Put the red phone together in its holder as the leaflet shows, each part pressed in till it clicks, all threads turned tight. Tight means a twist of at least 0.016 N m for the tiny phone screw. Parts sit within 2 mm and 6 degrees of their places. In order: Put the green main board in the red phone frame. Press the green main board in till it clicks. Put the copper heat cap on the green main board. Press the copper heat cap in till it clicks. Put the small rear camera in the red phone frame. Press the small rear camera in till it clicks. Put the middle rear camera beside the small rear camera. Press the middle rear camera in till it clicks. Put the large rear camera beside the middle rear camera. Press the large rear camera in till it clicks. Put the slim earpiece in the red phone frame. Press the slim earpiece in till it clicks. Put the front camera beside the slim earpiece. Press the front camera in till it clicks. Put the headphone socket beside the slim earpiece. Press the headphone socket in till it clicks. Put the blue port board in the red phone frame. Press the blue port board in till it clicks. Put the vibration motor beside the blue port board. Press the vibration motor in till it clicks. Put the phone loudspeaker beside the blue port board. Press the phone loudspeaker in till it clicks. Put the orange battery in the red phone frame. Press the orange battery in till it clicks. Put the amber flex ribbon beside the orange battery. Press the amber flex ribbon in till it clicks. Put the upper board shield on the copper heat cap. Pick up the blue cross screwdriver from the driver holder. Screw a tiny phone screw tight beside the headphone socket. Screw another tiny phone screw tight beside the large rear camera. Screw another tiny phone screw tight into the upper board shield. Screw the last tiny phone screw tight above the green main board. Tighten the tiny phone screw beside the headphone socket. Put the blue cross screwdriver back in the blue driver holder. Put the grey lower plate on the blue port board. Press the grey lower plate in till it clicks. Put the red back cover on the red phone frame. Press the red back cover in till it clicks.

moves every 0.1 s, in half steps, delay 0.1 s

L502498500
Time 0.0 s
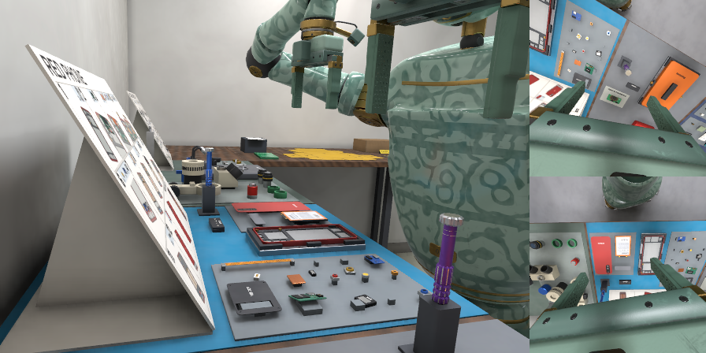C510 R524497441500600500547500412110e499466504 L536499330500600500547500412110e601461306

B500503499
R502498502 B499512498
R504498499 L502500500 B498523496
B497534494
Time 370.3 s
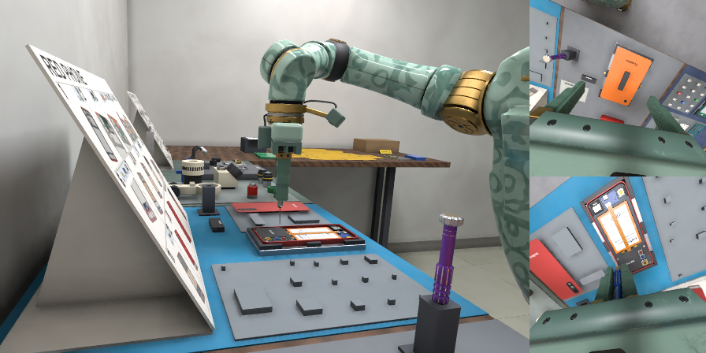C510 R510538410500600500504500400013e539468474 L558499287500600500541500409110e622461257

R502498500
hold
R502500498
R502500500
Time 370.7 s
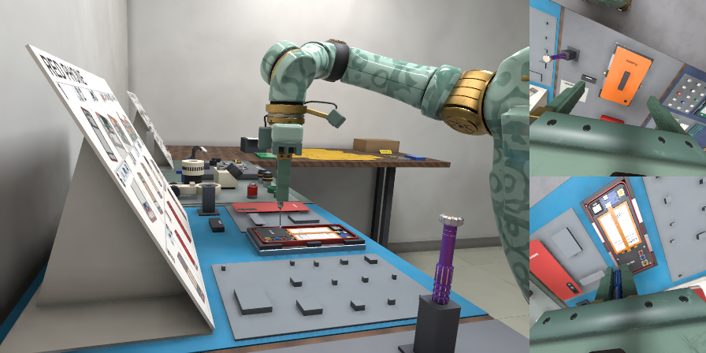C510 R510538410500600500504500400013e539469474 L558499287500600500541500409110e622461257

R502498502
hold
R500500502
R498500502
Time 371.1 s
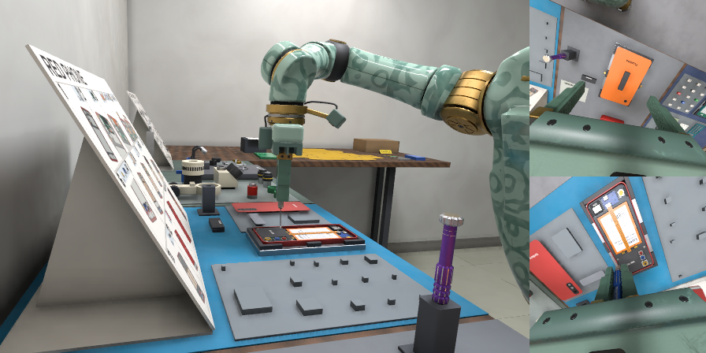C510 R510538410500600500504500400013e539469475 L558499287500600500541500409110e622461257

R498498502
R500500500
hold
R504500497
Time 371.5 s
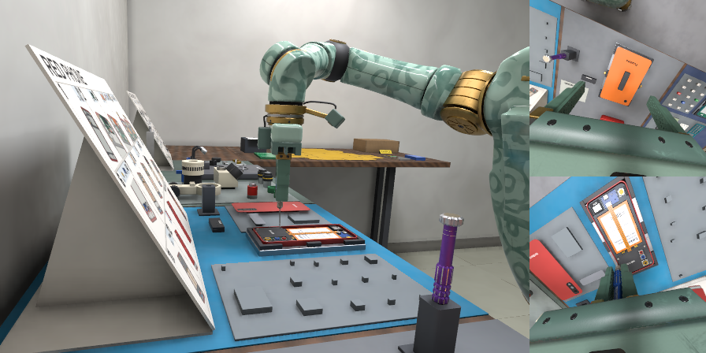C510 R510538411500600500504500400013e539469475 L558499287500600500541500409110e622461257

R504498499
hold
R502500502
R500500502
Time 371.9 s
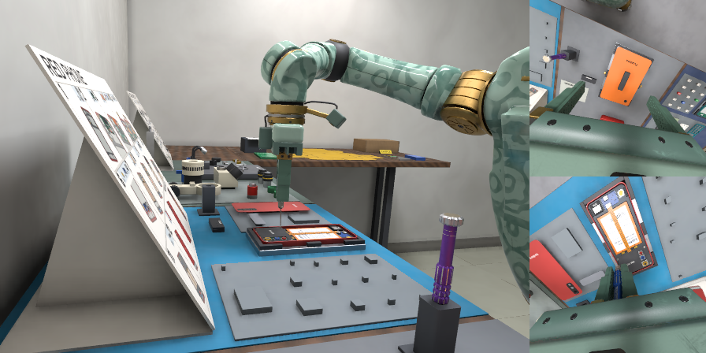C510 R510538410500600500504500400013e539469475 L558499287500600500541500409110e622462257

R498498502
R498500500
hold
hold
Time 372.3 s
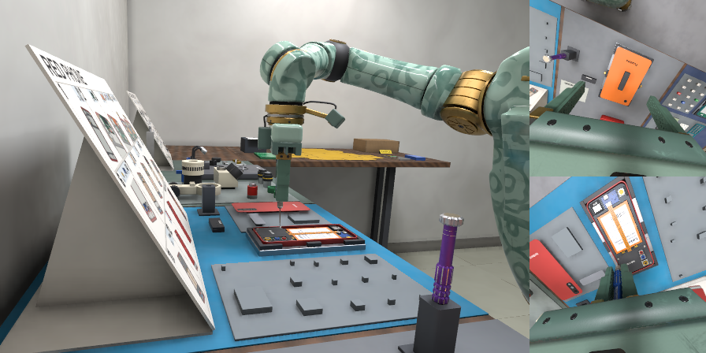C510 R510538411500600500504500400013e539469475 L559499287500600500541500409110e622461257

R504498499
R504500499
hold
R502500502
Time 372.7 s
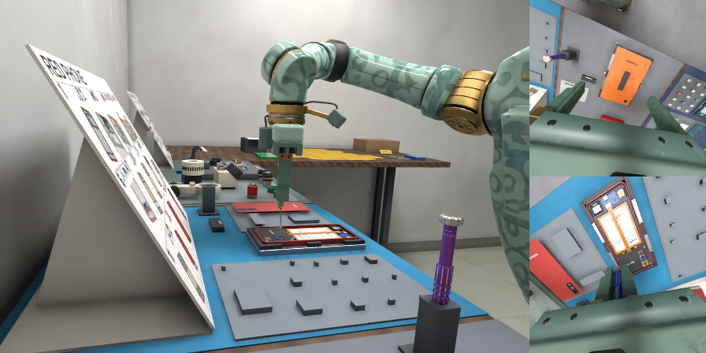C510 R510538410500600500504500400013e539469475 L559499287500600500541500409110e622461257

R500500502
R498500500
hold
hold
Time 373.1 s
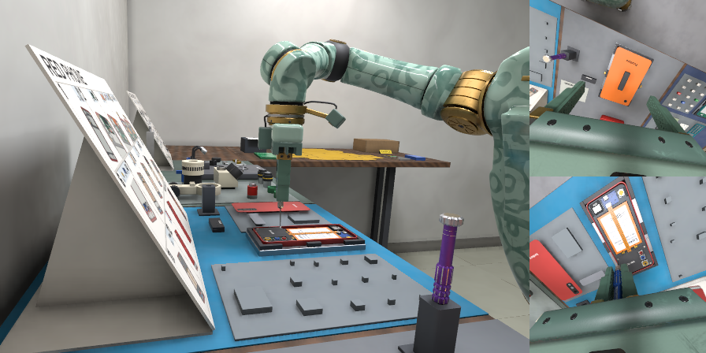C510 R510538410501600500504500400013e539469475 L559499287500600500541500409110e622461257

R502500500
hold
R502502502
hold
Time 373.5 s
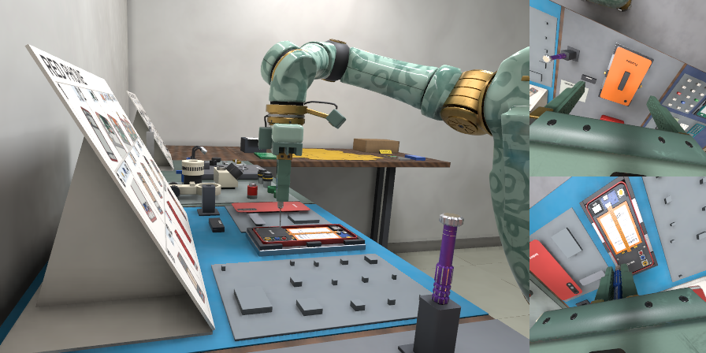C510 R510538410500600500504500400013e539469474 L559499287500600500541500409110e622461257

R500502502
R500504500
hold
hold
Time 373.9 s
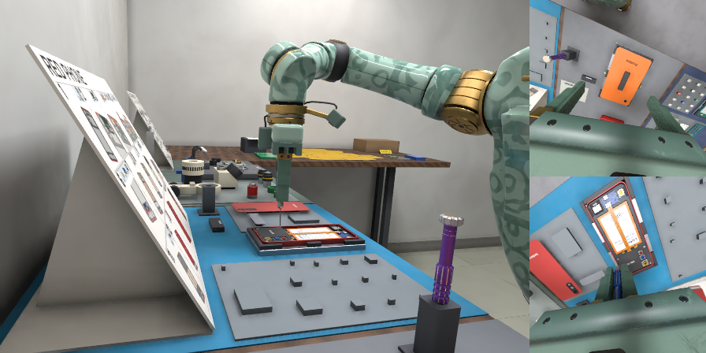C510 R510538410500600500504500400013e539469475 L559498287500600500541500409110e622461257

hold
R500500500
R500498500
hold
R500500502
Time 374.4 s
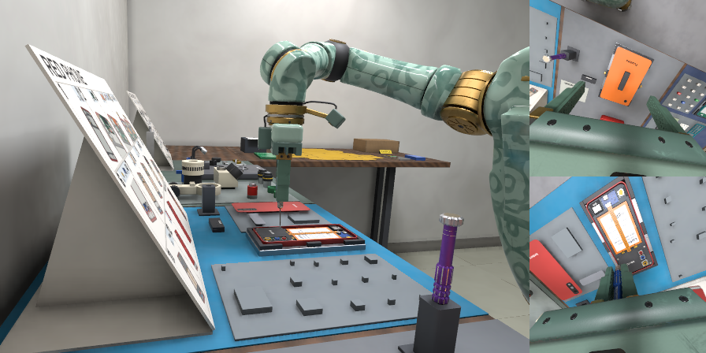C510 R510538410501600500504500400013e539469474 L558499287500600500541500409110e622462257

hold
R502498500
hold
R502500498
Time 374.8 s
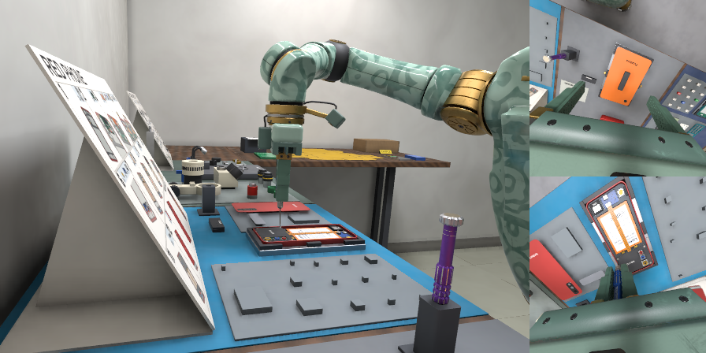C510 R510538410500600500504500400013e539469475 L558499287500600500541500409110e622461257

hold
R502498500
R502498502
R500500502
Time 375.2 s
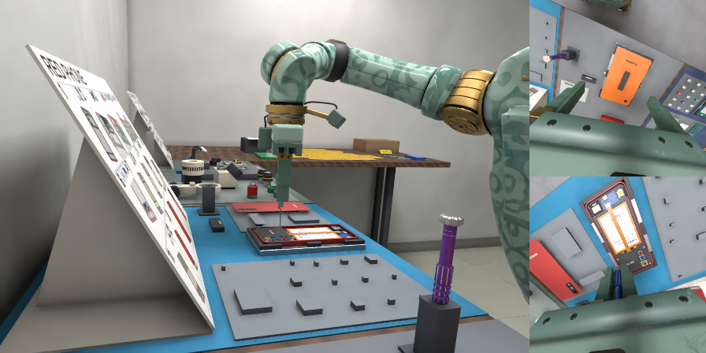C510 R510538410500600500504500400013e539469474 L558499287500600500541500409110e622461257

R498500502
R498498502
R502498500
hold
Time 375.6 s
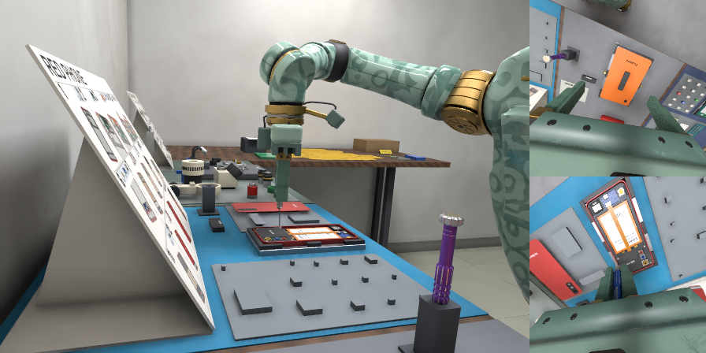C510 R510538410500600500504500400013e539469474 L558499287500600500541500409110e622461257

R504498497
R504498499
hold
R500500502
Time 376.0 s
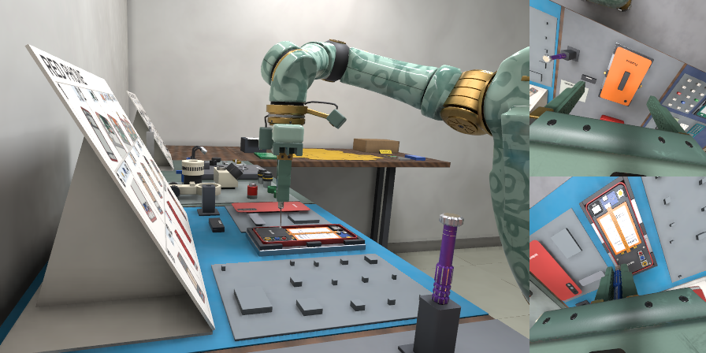C510 R510538410500600500504500400013e539469474 L558499287500600500541500409110e622461257

R498500502
R498498502
R500498500
hold
hold
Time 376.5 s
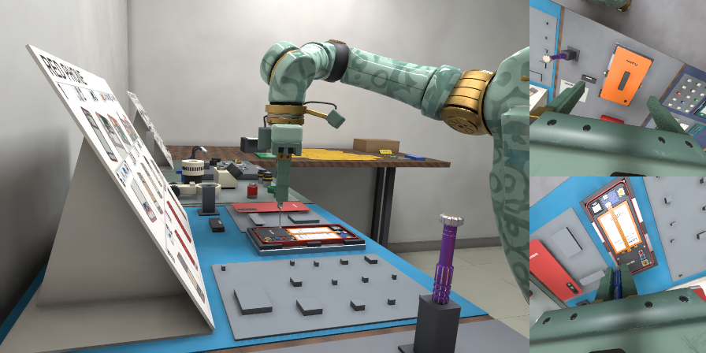C510 R510538410500600500504500400013e539469474 L559499287500600500541500409110e622461257

R502498500
R504498499
R504500501
R502500502
R500498502
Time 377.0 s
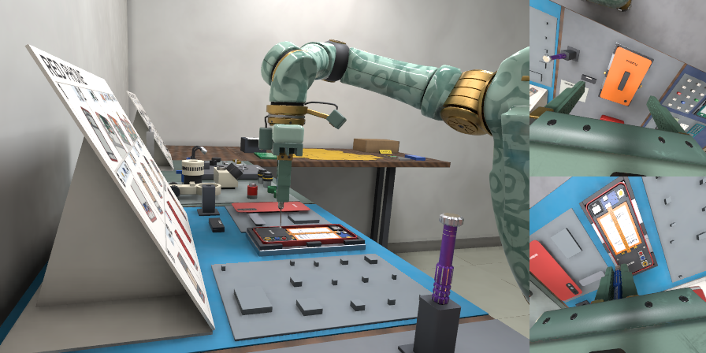C510 R510538410500600500504500400013e539469475 L559499287500600500541500409110e622461257

R498498500
R498500498
hold
R502498500
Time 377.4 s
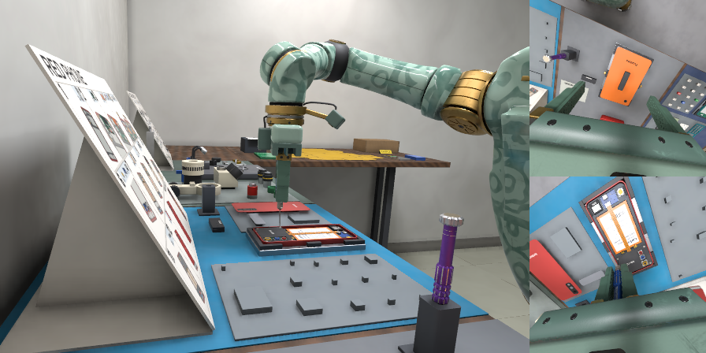C510 R510538410500600500504500400013e539469474 L559499287500600500541500409110e622461257

R502498502
R502500502
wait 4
R502502500
hold
hold
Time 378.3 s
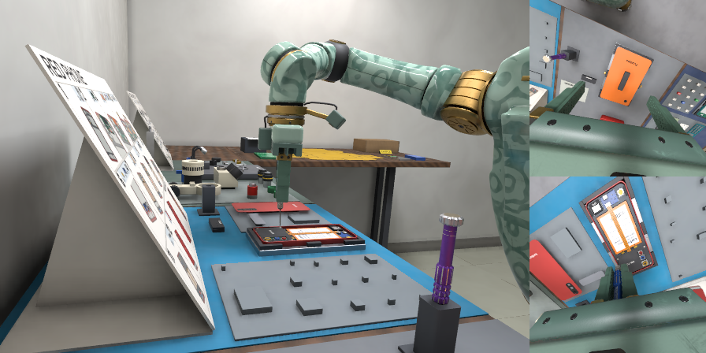C510 R510538410500600500504500400013e539469474 L559498287500600500541500409110e622461257

R502500502
R502498502
hold
R502498500
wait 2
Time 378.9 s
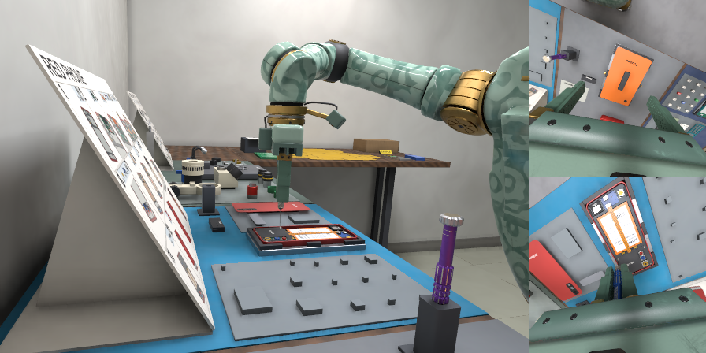C510 R510538410500600500504500400013e539469475 L559499287500600500541500409110e622461257

R500500500
hold
hold
R502500500
hold
R502502500
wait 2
R502502502500548500500
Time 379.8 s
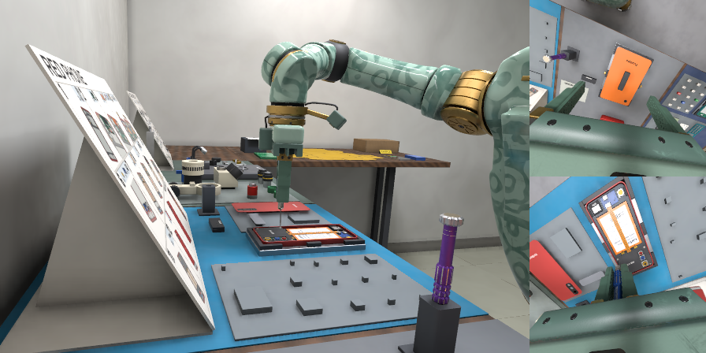C510 R510538410500600500504500400013e539469474 L559499287500600500541500409110e622461257

R502502502500596500500
R500504500500614500500
R500504500500614500500e498506498
R500504500498616500500
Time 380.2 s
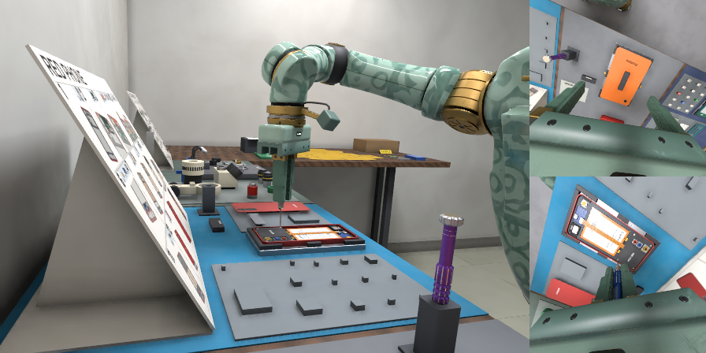C510 R510538410500600500442500419013e539471475 L559498287500600500541500409110e622461257

R500506500498616500500
R500506500500616500500
R502506502500616500500
R502506502500616500500e501506506
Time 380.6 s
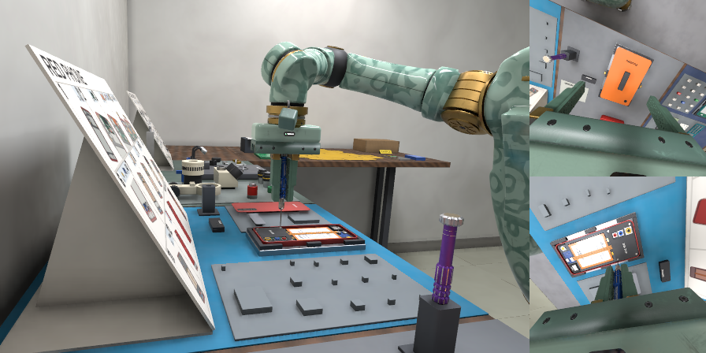C510 R510538410500600500400500491013e538472475 L559498287500600500541500409110e622462257

R500506502498618500500
R500506502500618500500
R500506502500616500500
R500506502500616500500
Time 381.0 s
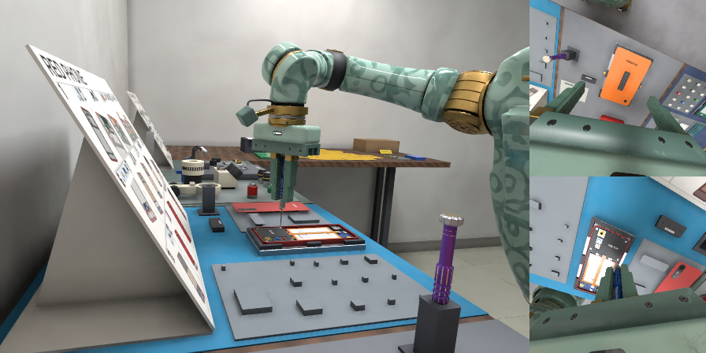C510 R510538410499600500428500570013e538474476 L559499287500600500541500409110e622462257

R500506502500616500500
R500506502500616498500e498510500
R502506502500616498500
R502506502500618500500
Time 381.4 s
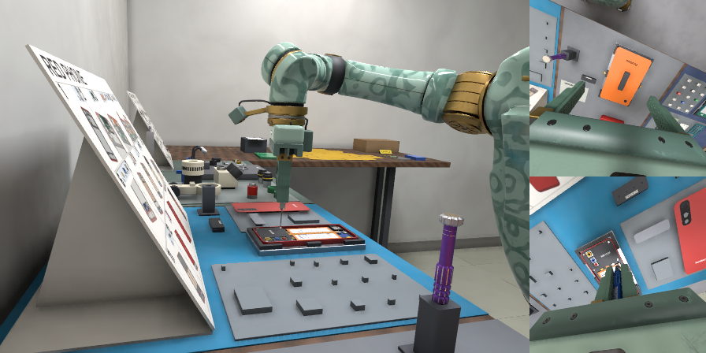C510 R510538410500600500506500600013e538476476 L559499287500600500541500409110e622462257

R502506502500616500500
R502506502500616498500e498512500
R502506502500616498500
R502506502500616498500
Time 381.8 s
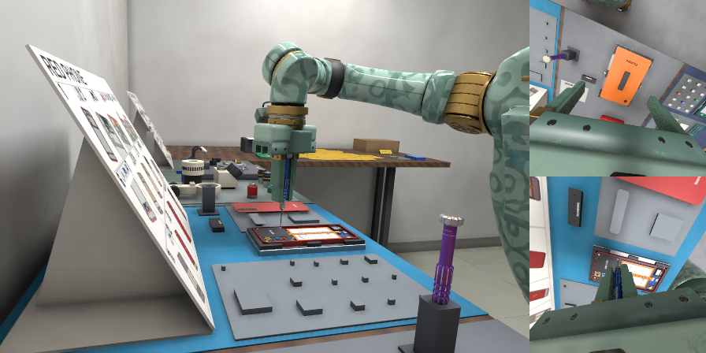C510 R510538410499600500579501561013e538479477 L559499287500600500541500409110e622462257

R502506502500618498500
R502506502500618498500e497508496
R502506500500608498500
R502506500500568498500
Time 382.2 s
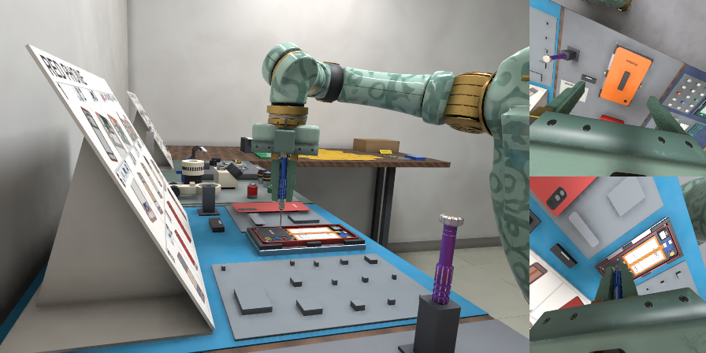C510 R510538410499600500598501480013e538481477 L559498287500600500541500409110e622461257

R502506500500526498500
hold
hold
R502506502500500500510
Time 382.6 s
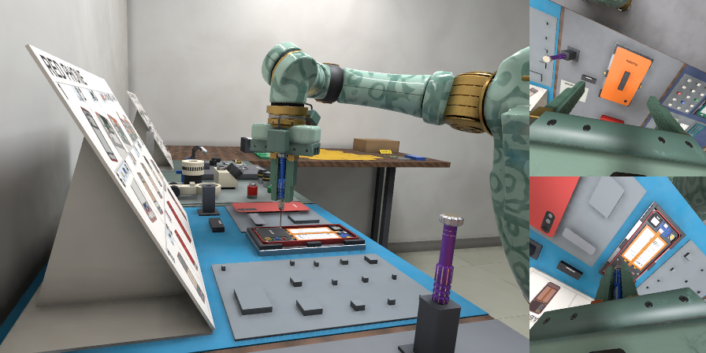C510 R510538410499600500592501460013e537482477 L559499287500600500541500409110e622461257

R502506502500500500506
hold
hold
R500506502500492498500
R500506502500452498500
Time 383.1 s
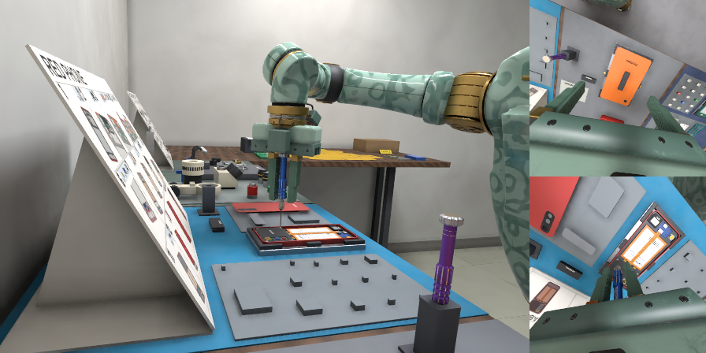C510 R510538410499600500592501460023e537482477 L559498287500600500541500409110e622461257

R500506500500408500500
R502506500500386500500
R502506500502380500500
R500506502502380500500e502482500
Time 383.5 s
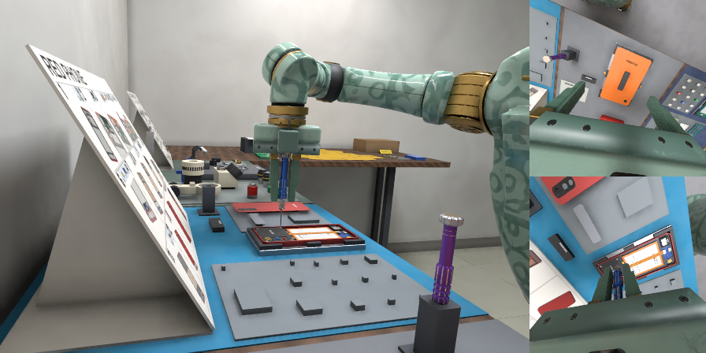C510 R510538410500600500599500516019e538481477 L559498287500600500541500409110e622461257

R500506502500380500500
R500506502500380500500
R500506502500380500500
R500506502500380500500
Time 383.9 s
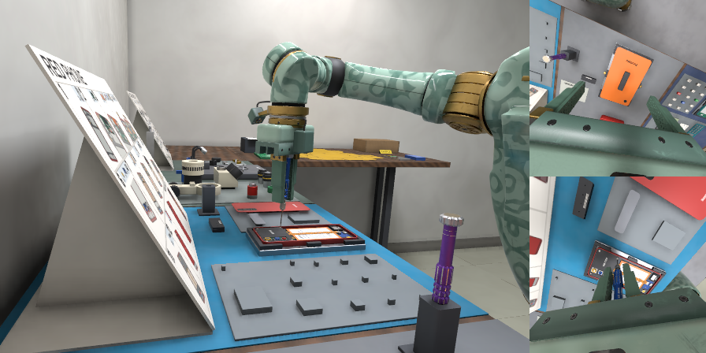C510 R510538410499600500550500587019e538478476 L559498287500600500541500409110e622462257

R500506502500380500500
R500506502502382500500
R500506500502382500500e499486494
R500506500500380498500
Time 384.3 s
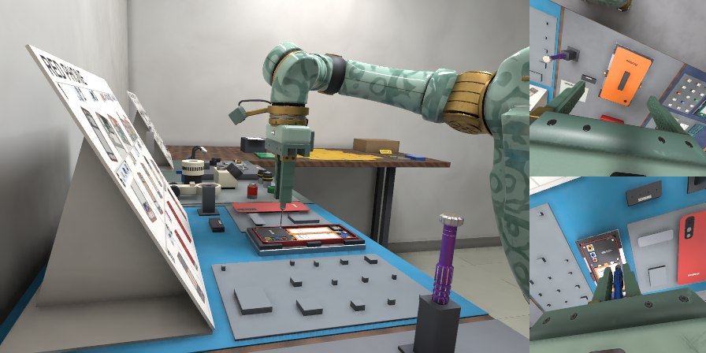C510 R510538410499600500465500594019e538476476 L559498287500600500541500409110e622461257

R500506502500380498500
R500506502500380500500
R500506502500380500500
R500506500500382500500e499488496
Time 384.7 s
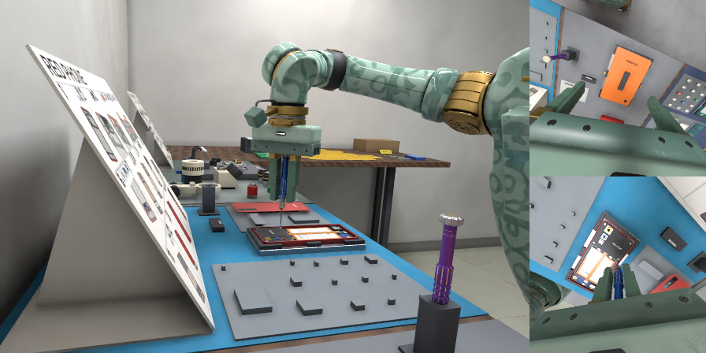C510 R510538410500600500405500532019e538474476 L559498287500600500541500409110e622462257

R500506500500382500500
R500506502500380500500
R500506502500380500500
R500506502502380498500
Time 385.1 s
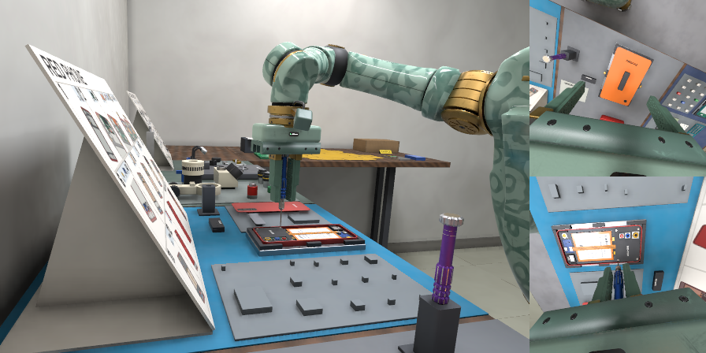C510 R510538410499600500415499447019e539471475 L559498287500600500541500409110e622462257

R500506502502380498500e501488496
R500506502500382500500
R500506502500390500500
R502506502500430500500
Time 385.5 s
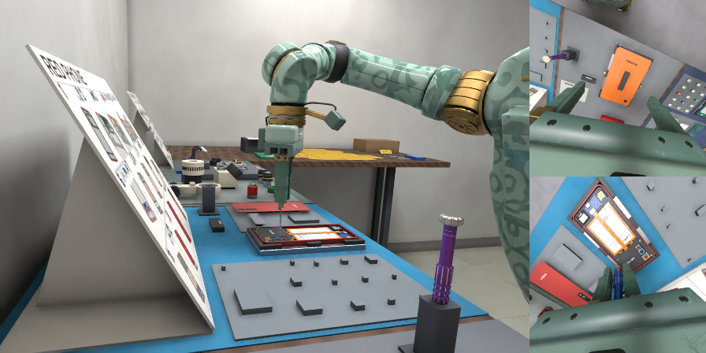C510 R510538410500600500487500401019e539469475 L559499287500600500541500409110e622462257

R500506502500472500500
R500506502
hold
R500506500500502498481
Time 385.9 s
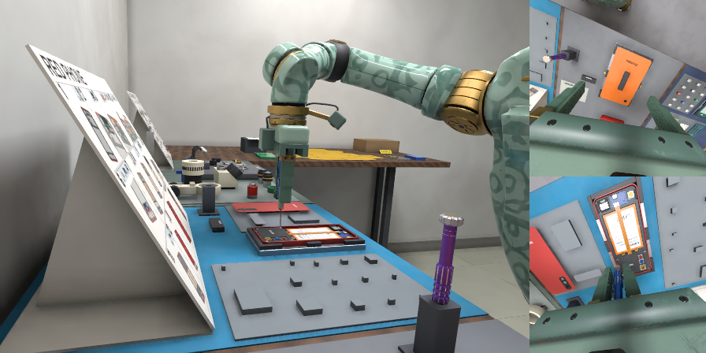C510 R510538410499600500519500402019e539469475 L559498287500600500541500409110e622462257

hold
hold
hold
R502506502500508500500
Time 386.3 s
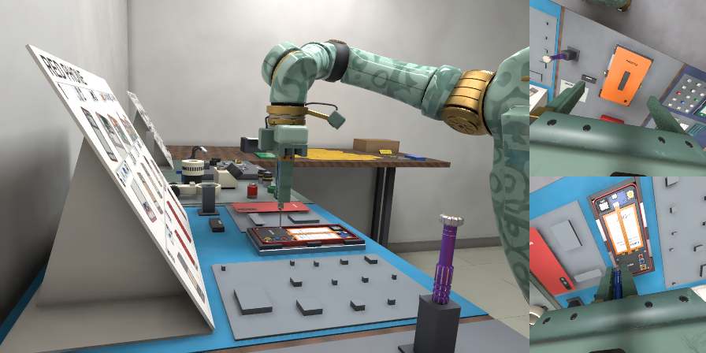C510 R510538410500600499518499402013e539469474 L559498287500600500541500409110e622462257

R502506502500548500500
R500506500500592500500
R500506500500614498500e498506500
R500506502500620498500
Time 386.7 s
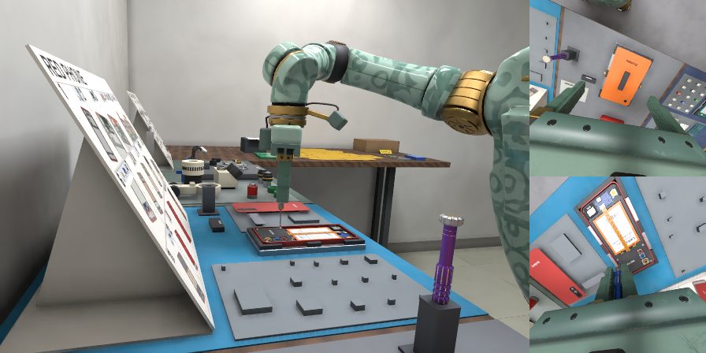C510 R510538410499600500484500401013e539470475 L559498287500600500541500409110e622462257

R500506502500620500500
R500506502500620500500
R500506502500620500500
R500506502500620500500
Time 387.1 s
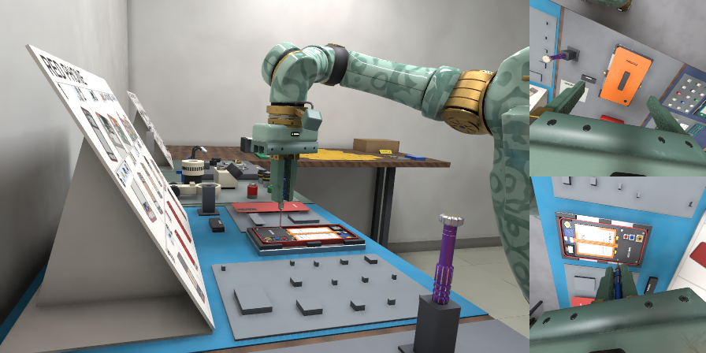C510 R510538410500600500413500450013e538471475 L559499287500600500541500409110e622461257

R500506502500620500500e498508500
R500506502500620500500
R500506502500620500500
R501506504500620500500
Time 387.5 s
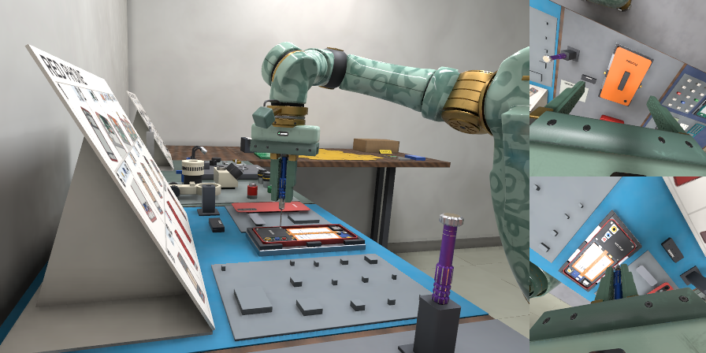C510 R510538410499600500406500535013e538473475 L559498287500600500541500409110e622461257

R503506504500620498500
R502506502500620498500e498508500
R502506502502618498500
R502506502502618498500
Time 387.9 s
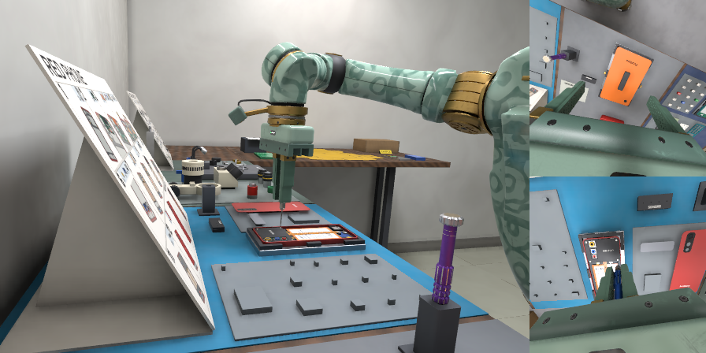C510 R510538410499600499468501595013e538476476 L559498287500600500541500409110e622462257

R502506502500620498500
R502506502500620500500
R502506502500620500500e498512500
R502506502500620498500
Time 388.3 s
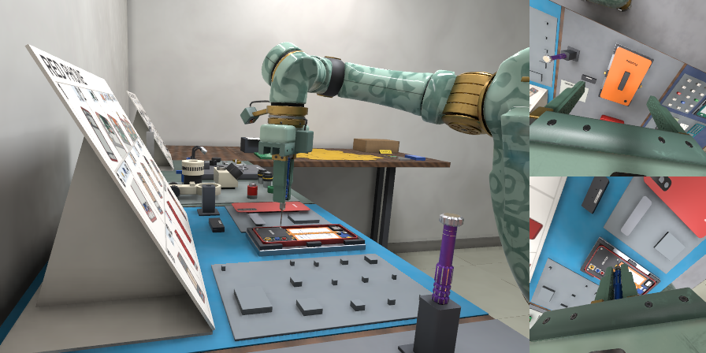C510 R510538410499600500553501585013e538478476 L559498287500600500541500409110e622462257

R502506502500620498500
R502506502500620498500e498512498
R502506502500620500500
R502506502500612500500
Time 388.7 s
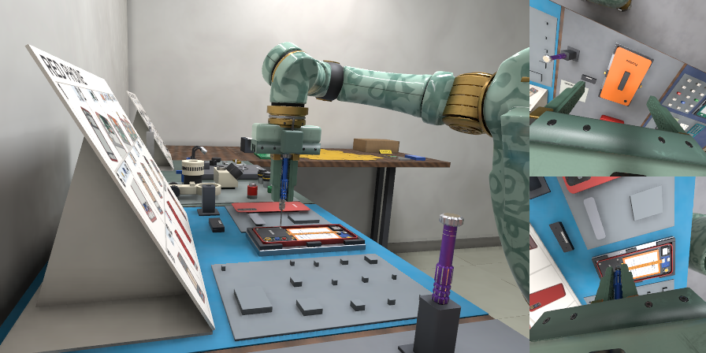C510 R510538410499600500599501513013e537480477 L559498287500600500541500409110e622462257

R500506502500570498500
R500506502500526498500
hold
hold
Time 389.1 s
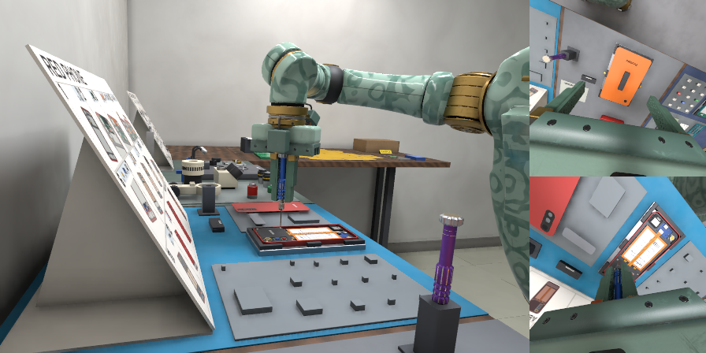C510 R510538410500600500592500461013e537482477 L559499287500600500541500409110e622462257

R500506502500500500510
R500506502500500500506
hold
hold
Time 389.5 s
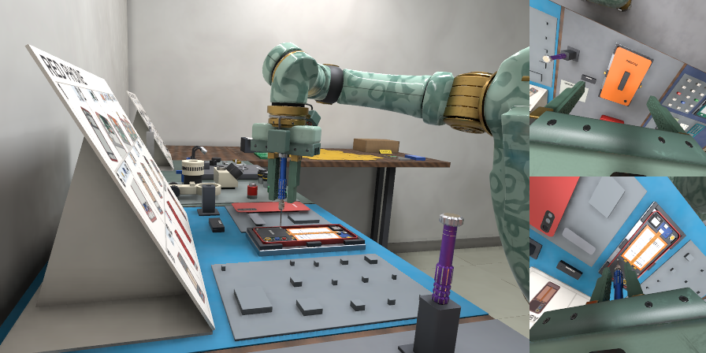C510 R510538410499600500592501461020e537482477 L559498287500600500541500409110e622462257

R502506502502494498500
R502506502502452498500
R500506500500406500500e502486500
R500506500500386500500
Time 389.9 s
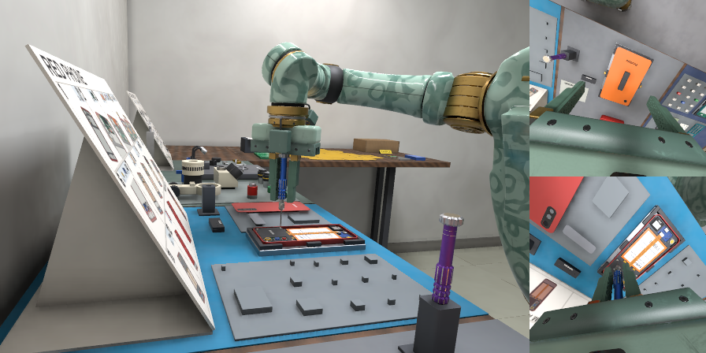C510 R510538410500600500597500474019e537482477 L559498287500600500541500409110e622462257

R500506502500382500500
R500506502500380500500
R500506502500380500500
R502506502502380500500
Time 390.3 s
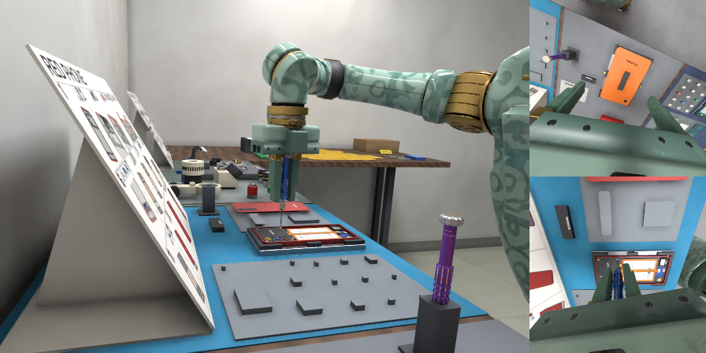C510 R510538410499600500582501557019e538479477 L559499287500600500541500409110e622461257

R500506502502380500500e499486494
R500506500500380500500
R500506500500382498500
R500506502500382500500
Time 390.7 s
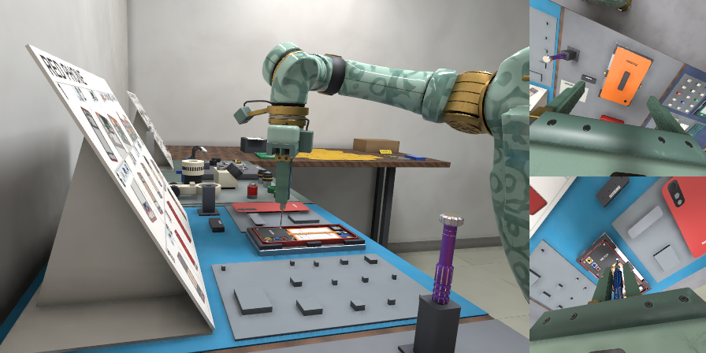C510 R510538410499600500508500600019e538476476 L559499287500600500541500409110e622462257

R500506502500380500500
R500506502500380500500e502488500
R498506502500380500500
R500506502502380500500
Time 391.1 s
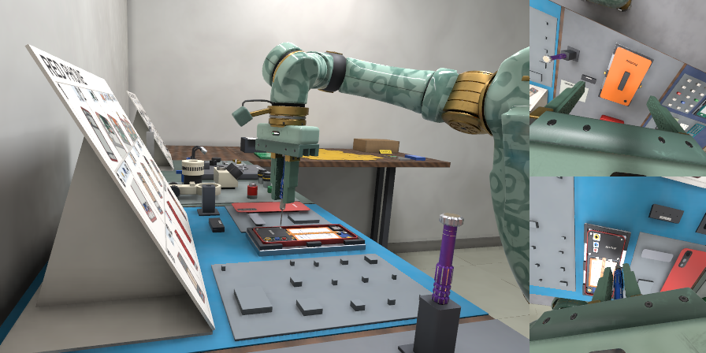C510 R510538410499600500428500569019e538474476 L559498287500600500541500409110e622462257

R500506500502382500500
R500506500500380498500
R500506502500380498500
R500506502500380500500e500490498
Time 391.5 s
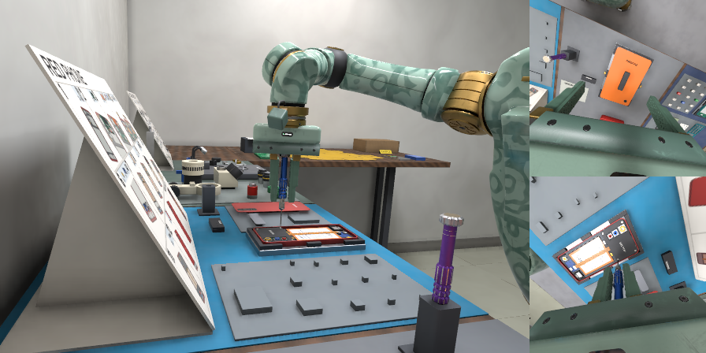C510 R510538410500600500401500488019e538473475 L559498287500600500541500409110e622462257

R500506502500380500500
R500506502500382500500
R500506502500382500500
R500506500500380498500e501490496
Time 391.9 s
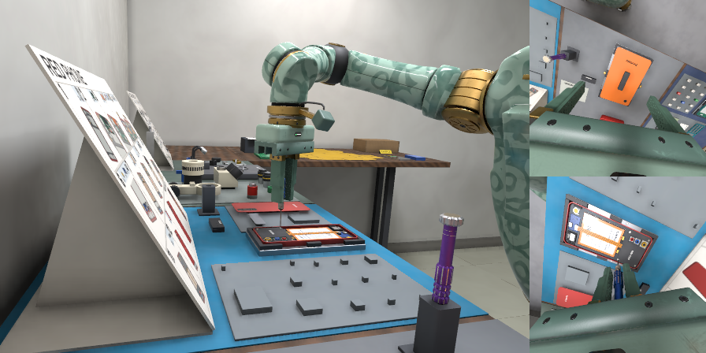C510 R510538410499600500446499416019e539471475 L559498287500600500541500409110e622461257

R502506502502388498500
R502506502502430500500
R500506502500474500500
R500506502
